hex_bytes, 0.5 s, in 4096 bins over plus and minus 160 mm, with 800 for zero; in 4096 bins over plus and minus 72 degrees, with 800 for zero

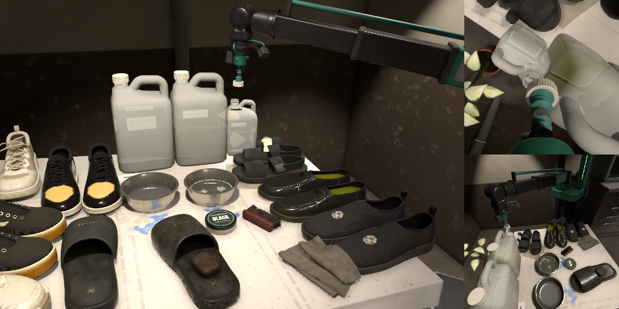R 25 307 1214, -4 100 1, -51 -1 -86, 0. Camera 573, 1 42 91, 100 -2 0

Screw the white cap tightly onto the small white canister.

6EF74086080A82E7E4FFF
